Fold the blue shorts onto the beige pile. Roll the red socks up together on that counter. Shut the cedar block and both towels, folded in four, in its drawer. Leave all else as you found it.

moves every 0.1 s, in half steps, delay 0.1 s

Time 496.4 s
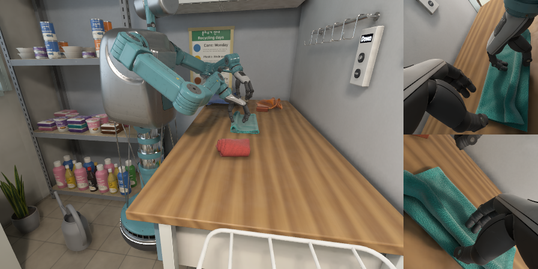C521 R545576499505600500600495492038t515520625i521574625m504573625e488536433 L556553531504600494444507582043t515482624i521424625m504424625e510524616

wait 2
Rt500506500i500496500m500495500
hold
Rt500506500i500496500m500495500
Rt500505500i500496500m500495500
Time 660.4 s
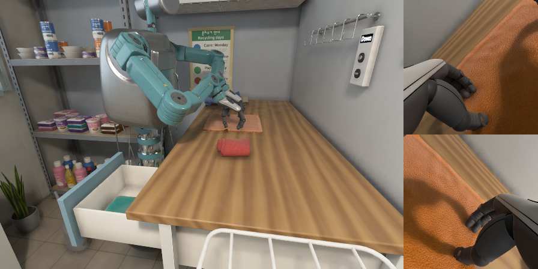C521 R535577480500600500599500484040t515519624i521575625m504575625e477541418 L544577529500600500403500522041t515481625i521426625m504426625e523506605

Rm500500501
Rt499500501i500499501 Lt500499499
Rt499504500i500495500m500496500 Lt500494499i500505500m500504500
R500504500i500494500m500495500 Lt500495500
R500506500t500505500i500493500m500495500 Lm500504500
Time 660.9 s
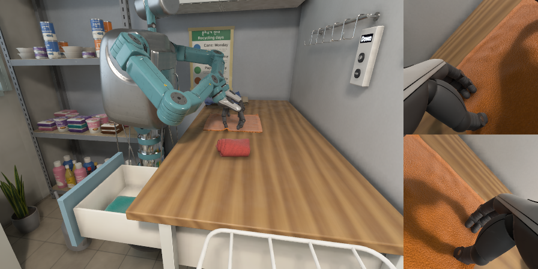C521 R535577479501600500599500484036t515521624i521571626m504572625e477541418 L545577529501600500403501522035t515478624i521428625m504428625e523506604

Rt500505500i500494500m500495500 Lt500497500i500505500m500504500
Ri500493500m500495500 Lt500496500i500505500m500504500
Rt500505500i500493500m500495500 Lt500496500i500505500m500504500
Rt500505500i500493500m500495500 Lt500496500i500505500m500504500
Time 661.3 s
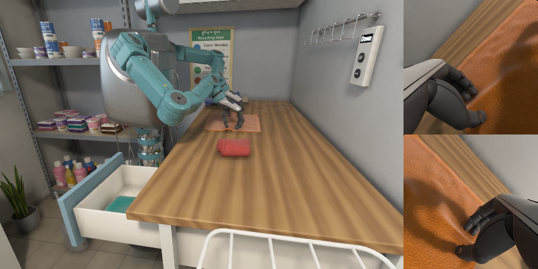C521 R535577480501600500599499484026t515524625i521564626m504566625e477541418 L544577529501600500403501522028t515476624i521433625m504433625e523506604

Rt500506500i500493499m500495500 L498508502t500496500i500505500m500504500
Rt500506500i500492499m500495500 Lt500495500i500506500m500504501
Rt500506499i500493499m500495500 L500506502i500506500m500504501
Rt500506500i500494500m500495500 Lt500495500i500506500m500504500
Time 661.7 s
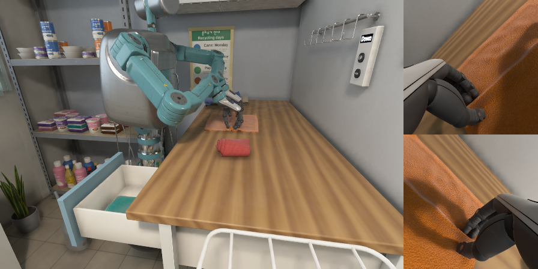C521 R535577480500600500599500484014t515529625i521556625m505560625e477541418 L544577529501600500403501522019t515472624i521438626m504437626e523506605

Rt500506500i500495500m500495500 Lt500495500i500506500m500505500
R500506498t500505500i500495500m500495500 Lt500495500i500507500m500505500
Rt500507499i500494499m500495500 Lt500495500i500507500m500505500
Rt500508499i500494498m500495500 Lt500494500i500507499m500505500
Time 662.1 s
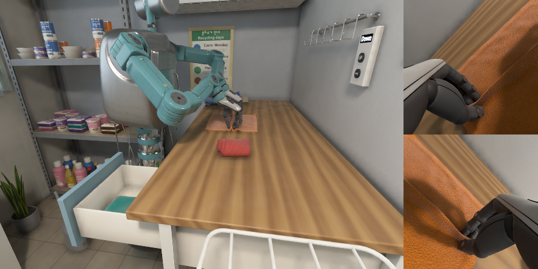C521 R535577480500600500599500484005t515533625i521552626m505554625e477541418 L544577529501600500403501522008t515467625i521445626m504443625e523506605

Rt500503499m499495500 L498508502t500494500i500508498m500505500
Ri499498499m499495500 Lt500493499i500507498m500505500
Rt500505499i499499500m500497500 Lt500498499i500504499m500506500
Rt502518495i498491497m501497498 Li499502499m500506499
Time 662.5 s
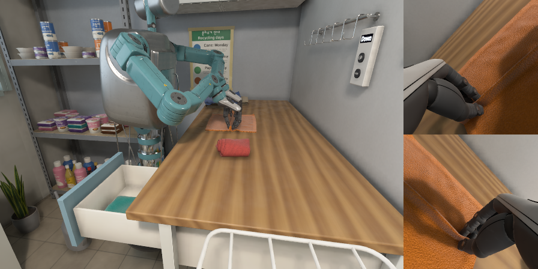C521 R535577480501600500599500484002t514533625i521551626m504550626e477541418 L544577529501600500403501522003t515466625i522448626m504447626e523506605

Rt504531488i498482492m501493495 Lt500495499i499502499m500502499
Rt505541481i497475487m501489493 L498506502t502481495i498510496m500504497
R500506498t505540480 Lt504469488i498519492m501508495
L500508502t505461481i497526487m501512493
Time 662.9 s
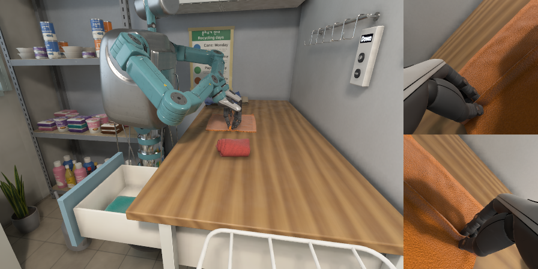C521 R535577480500600500599500484000t514536625i522550625m503549625e477541418 L544577529500600500403500523001t515465625i520449626m504448626e523506605

Rm502488494 Lm501513493
Lt505461480
R500506498i496475487
Rt506539481
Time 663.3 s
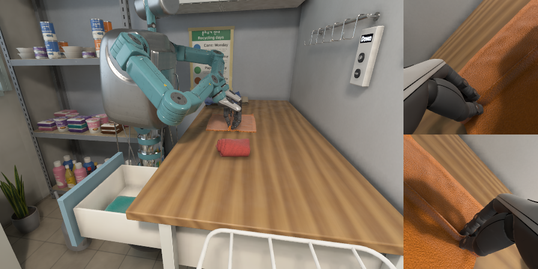C521 R535577480501600500599499484000t513536625i522549625m502549625e477541418 L544577529500600500403500522000t515464625i521449626m505449625e523506605

hold
Rt506539480
hold
hold
R500508498
L500506500
R500506498
hold
hold
L500508502
hold
hold
hold
L500506500
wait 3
R500502498 L500502502
R500496498 L500496502
R498484498m503488493 L502484500i497526486
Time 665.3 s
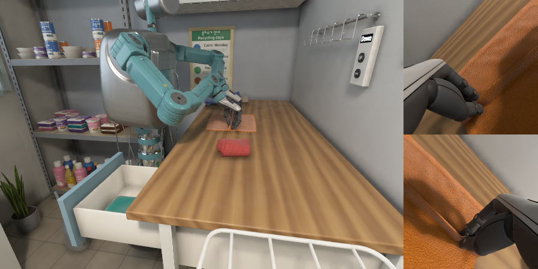C521 R535577480500600500599500484000t513536625i522549625m502549625e477541418 L544577529500600500403500523000t515464625i521449626m505449625e523505605

R498474500 L502474500
R500466500 L500466500500502500500
R500464500 L500464500
R498460500500500502500 L500462502
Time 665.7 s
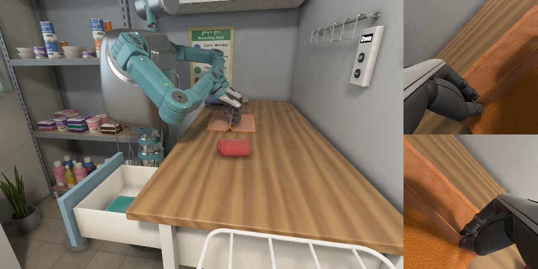C521 R534571479500600500599500484000t514537625i522549625m505549625e479539418 L544571529500600500403500523000t515464625i521449626m505449625e523502606

R498458500 L500458502e500470504
R500454500 L500454500
R498452500 L500452500
R498448500 L498448502
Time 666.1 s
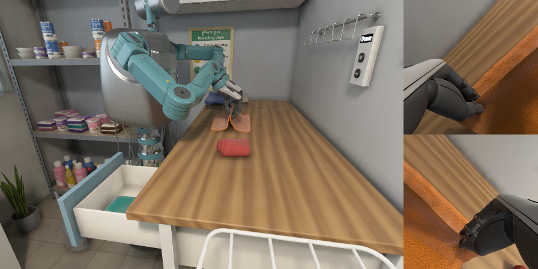C521 R534562480500600500599500484000t514537625i522549625m506549625e482535419 L544562529500600500403500523000t515464625i521449626m505449625e523496607

R500444500 L498444502
R498442500e528464501 L500440500
R498442500e531446493 L500440500e498462502
R498450500e527442489 L498450500e496466502
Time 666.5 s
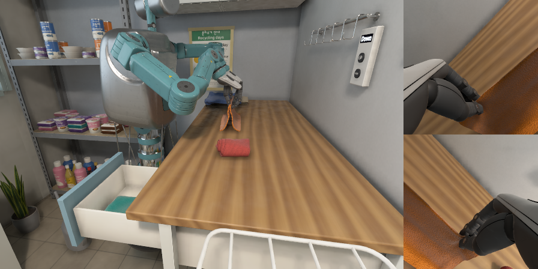C521 R534550480500600500599500484000t514537625i522549625m506549625e488528419 L544550529500600500403500523000t515464625i521449626m505449625e522489608

R498462500e517452490 L498462502
R500480500e509472495 L500480502
hold
R500500498
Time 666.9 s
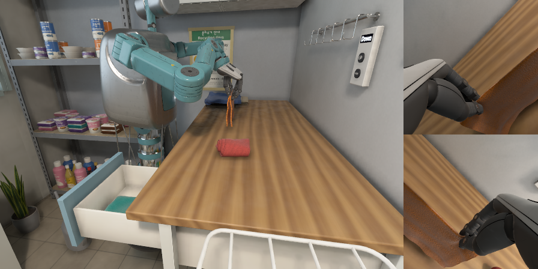C521 R533543480500600500599500484000t514537625i522549625m506549625e490521418 L543543530500600500403500523000t515464625i521449626m505449625e521486609

hold
hold
R500500500
hold
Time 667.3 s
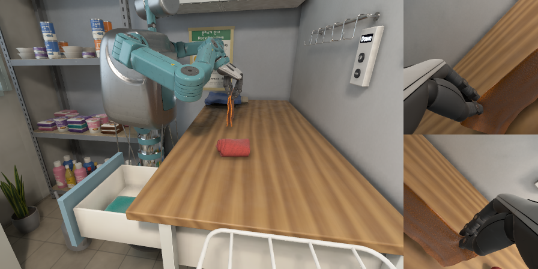C521 R533543480499600500599501484000t514537625i522549625m506549625e490521418 L544543529500600500403500523000t515464625i521449626m505449625e521486609

hold
hold
hold
hold
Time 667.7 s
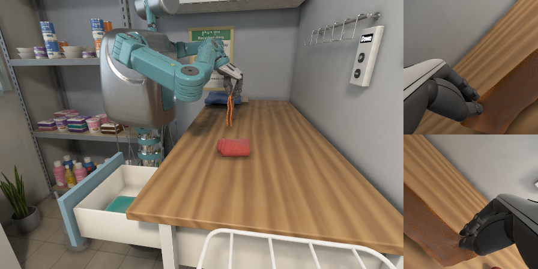C521 R534543480499600500599501484000t514537625i522549625m506549625e490521418 L544543529500600500403500523000t515464625i521449626m505449625e521486609

hold
hold
hold
hold
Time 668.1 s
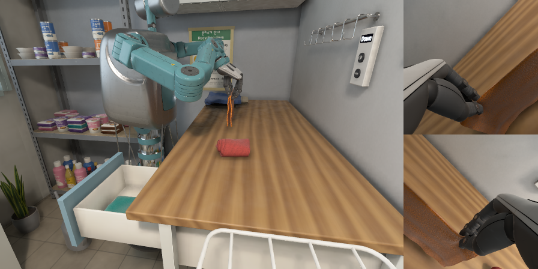C521 R534543480499600500599501484000t514537625i522549625m506549625e490521418 L544543529500600500403500523000t515464625i521449626m505449625e521486609

hold
hold
hold
hold
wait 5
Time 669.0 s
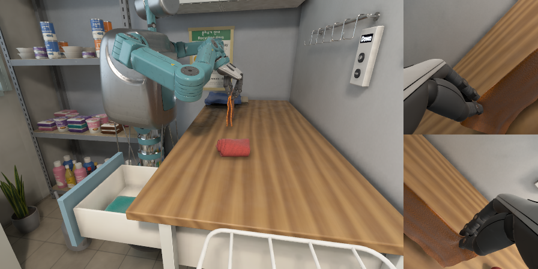C521 R534543480499600500599501484000t514537625i522549625m506549625e490521418 L544543529500600500403500523000t515464625i521449626m505449625e521486609

hold
hold
hold
hold
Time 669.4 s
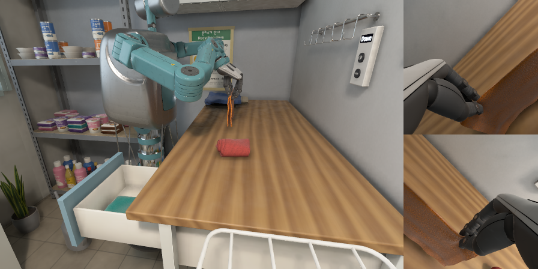C521 R534543480499600500599501484000t514537625i522549625m506549625e490521418 L544543529500600500403500523000t515464625i521449626m505449625e521486609

hold
hold
R510504497 L508504497
R521508496e503486494 L521508496502500502500
R533512494500500502500e505478492 L533514494502500504500
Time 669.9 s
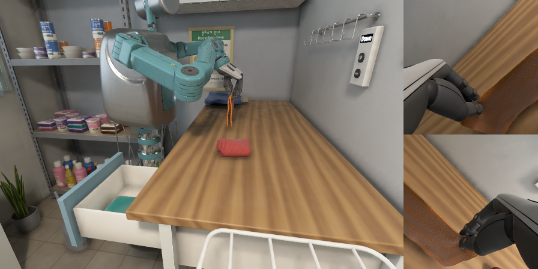C521 R535544479499600500599501484000t514537625i522549625m506549625e490520417 L545544529500600500403500523000t515464625i521449626m505449625e522486608

R541516491500500504500e504484496 L541518491502500504500
R546520489501500506500 L546522489501500506500
R548522489501500506500 L548522489501500506500
R549524489501500506500 L549522491501500506500
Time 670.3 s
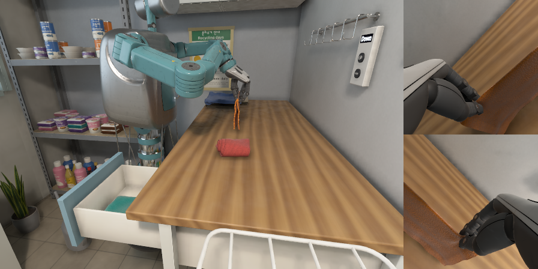C521 R544547478496600500599504484000t514537625i522549625m506549625e491518418 L553548527495600501403495523000t515464625i521449626m505449625e524489605

R549524489501500506500 L548524489501500506500
R547528491503500506500 L548526489501500506500
R545530491503500506500 L545530491501500506500
R543534491501500506500 L543532491501500506500
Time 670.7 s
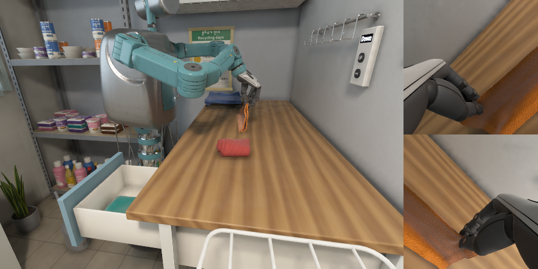C521 R554553476491600502598510483000t514537625i522549625m506549625e493519421 L564553525490599503403490523000t515464625i521449626m505449625e526492600

R541536491501500506500 L541536491501500506500e510514469
R539540490501500506500 L541538493501500506500e507514471
R537540492501500506500 L539540492501500506500e505520472
R535538494501500506500 L535540494501500506500e506522468
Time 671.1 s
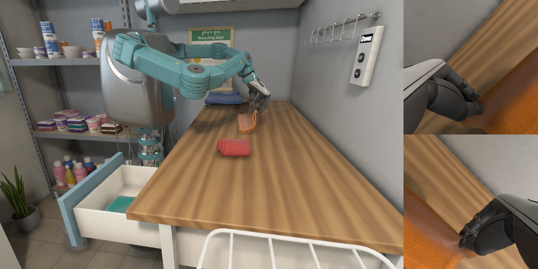C521 R562561474485599502598515484000t514537625i522549625m506549625e495520425 L572561524485599504404484523000t515465625i521449626m505449625e527496593

R533536494501500506500 L533536494501500506500
R531534493500500504500 L531534493502500504500
R529534493500500504500 L527534493502500504500
R525530495502500504500 L525530495502500504500
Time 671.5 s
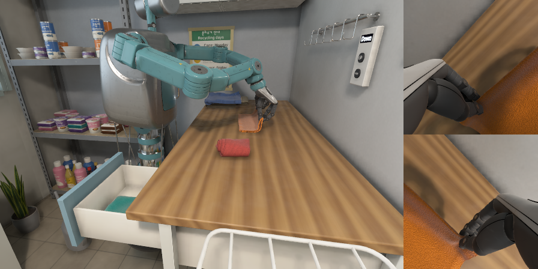C521 R569569473481598503597519484000t514537625i522549625m506549625e497521431 L579569522480598505405480523000t515465625i521449626m505449625e528501586

R523526495502500504500 L523526497502500504500
R519522496502500504500 L521522496500498504500
R515518496 L516520498
R512514497500500502500 L510514497500500502500
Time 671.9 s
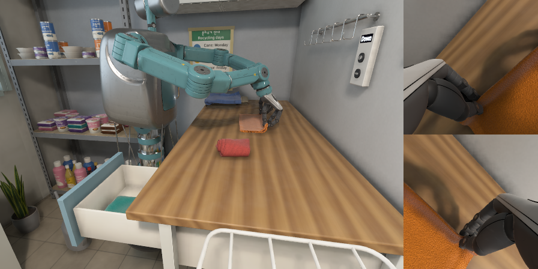C521 R574574472477597504596523484000t514537625i522549625m506549625e499521435 L584575521477597505405476522000t515465625i521450626m505449625e528504581

R508510499 L508508499
L504504498
hold
hold
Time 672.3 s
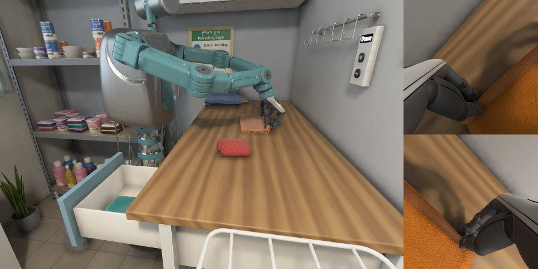C521 R575576472476597504596524484000t514537625i522549625m506549625e499521437 L585576521476597505406476522000t515465625i521450626m505450625e528505579

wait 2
Rt506538481 Lt505462481i497525487
Rt504528488i497486493m499495496 Lt503473488i499514493m500503496
Rt502505496i499505499m499509499 Lt501498498i500493500m500488500
Rt501489500i499517501m499519501 Lt499515500i500479500m500481501
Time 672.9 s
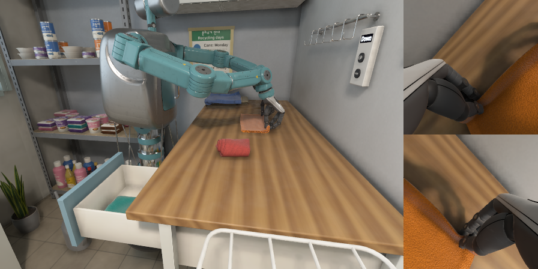C521 R575576471477597504596524484000t515537624i525550625m505552625e499521437 L585576521476597505406476522000t516463624i526448626m504447624e528505579

Rt500486500i496516500m500515500 Lt499520500i496477500m500482501
Rt501484501i497519499m500515500 Lt500520500i498479499m500484500
Rt500492500i499509499m500506499 Lt500508500i498491500m500492500
Rt500498500i500504500m500502500 Li499498500
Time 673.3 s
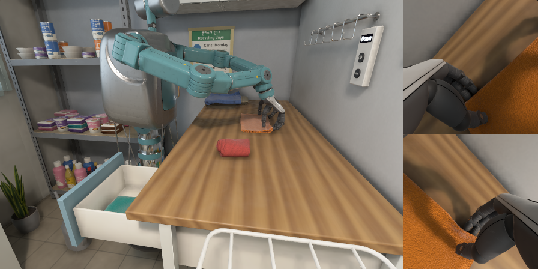C521 R575576471477597504596524484032t515523624i520570625m504570625e499521437 L585576521476597505406476522042t515482624i522424625m504426625e528505579

Rt500501500 Lt500499500
Ri500498500
Ri500499500 Lt500499500
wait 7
R502494498 L502492500500502500500
R504486498500498498500 L504484498500506498500
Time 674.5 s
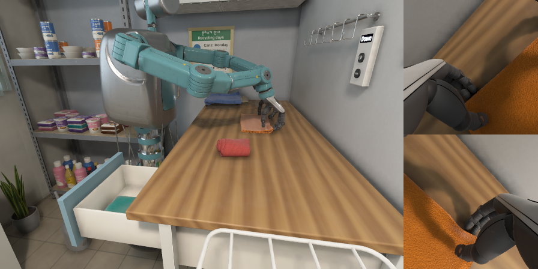C521 R575575471477597504596524484030t515524624i521570625m504570625e499521437 L585575521477597506406476523041t515481625i521425626m504425625e528505579

R506476497500496498500 L506474497500510496500
R507472495500496496500 L504470496500512496500
R503470494500494496500 L502470496498514496500
R498470496499492494500 L501476494498518496500
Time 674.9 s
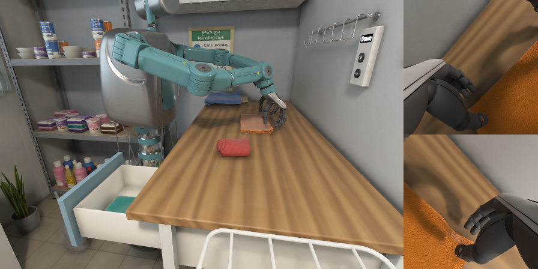C521 R576570470479598503597521487030t515524624i521570625m504570625e499519435 L586570520480598507407479531041t515481625i521425626m504425625e529502581

R495470491499490492500 L497482492496524496500
R489472487501490490500e487494458 L493484491496530496500
R484472482501488490500 L489486489496532496500e500492516
R480472478499488488500 L485486486494532495500e500492514
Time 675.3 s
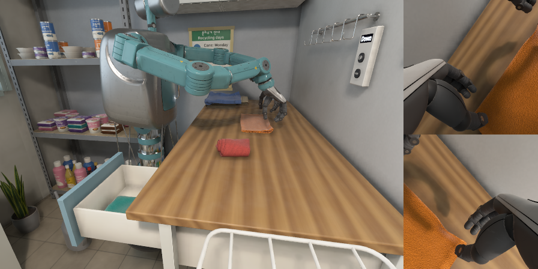C521 R574564468486599501599514495030t515524624i521570625m504570625e497518427 L585566518485598509415483550041t515481625i521425626m504425625e529501584

R477472473499488488500 L483488486494532495500
R473474471501488490500 L482490484496532496500
R469474468501488490500 L482492482496532496500
R469474468501488490500 L480492482496532496500
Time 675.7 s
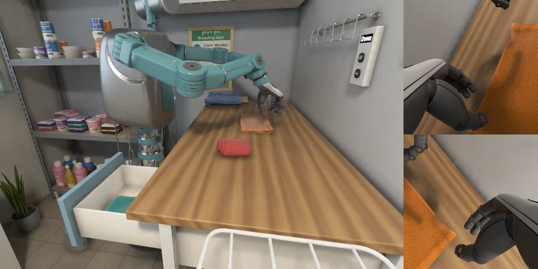C521 R568557461496600501600504505030t515524624i521570625m504570625e490518416 L581563514491599508431488571041t515481625i521425626m504425625e528501586

R467474468501488490500 L480492482496532498500
R467476468499488490500 L480494482496532498500
R468478466499488490500 L480496482494532495500
R469478468501488488500 L480500482494530495500
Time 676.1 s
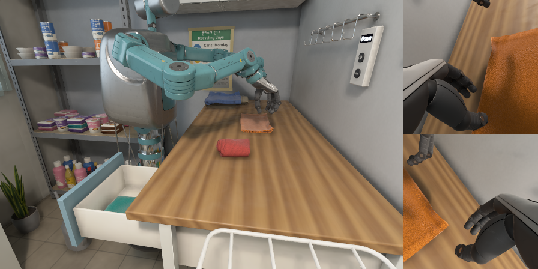C521 R563552455503600500599497513030t515524624i521570625m504570625e481517406 L577562511496600507447492584041t515481625i521425626m504425625e528503587

R469478470503488490500 L482500484496530498500
R467480470503488490500 L484502484496532500500
R467480468503488490500 L484504482496532500500
R465480470503488490500 L482506482498532500500
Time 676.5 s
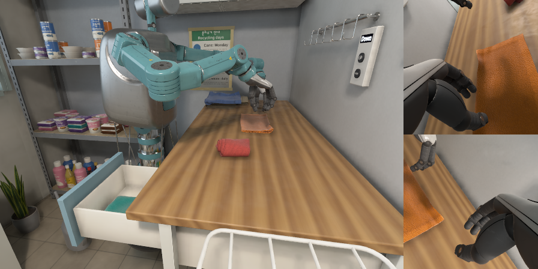C521 R556548448511599503597489521030t515524624i521570625m504570625e471516397 L574563507498600505468495595041t515481625i521425626m504425625e528506586

R463480470503488490500 L482508484498532500500e502508482
R461482467503488490500 L482510484496532500500
R459482467503486490500 L482510482496532500500
R457482467503486490500 L482514482498532500500
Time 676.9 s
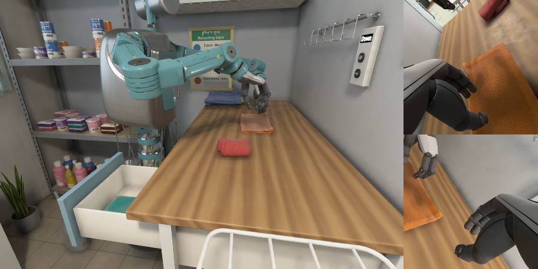C521 R548544441518598506593481530030t515524624i521570625m504570625e458513390 L570565503500600503491497600041t515481625i521425626m504425625e528508582

R455484467503488490500 L482516482498534500500
R457486467503488490500 L482516482496532500500
R465490474503490492500 L486514484496526500500
R474492481503494494500 L489510489498518500500
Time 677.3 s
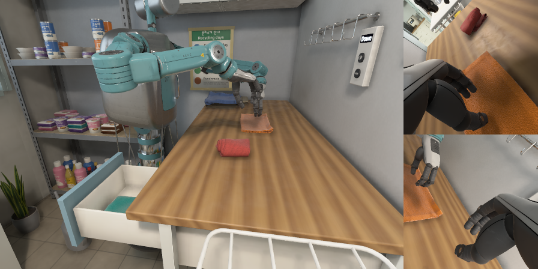C521 R540540435524596510589474537030t515524624i521570625m504570625e444507385 L566568499500600500514500599041t515481625i521425626m504425625e527512576

R487496490
R496498496500498500500 L498502500500502500500
hold
hold
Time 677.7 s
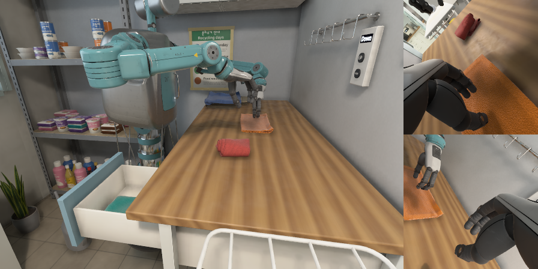C521 R538540433525596511588472539030t515524624i521570625m504570625e441506384 L566568499500600500518500598041t515481625i521425626m504425625e527513575

L500510500500502500500
L502520500
L502524500
L502522500
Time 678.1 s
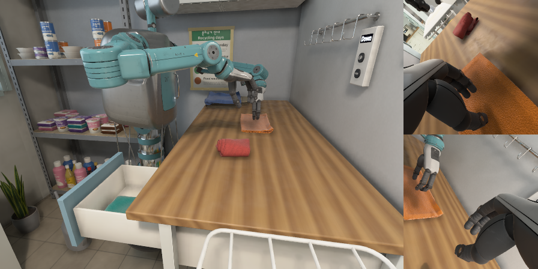C521 R538540433525596511588472539030t515524624i521570625m504570625e442506384 L566572499500600500519500598041t515481625i521425626m504425625e526514574

L500520500
L500518500
L500512500500502500500
hold
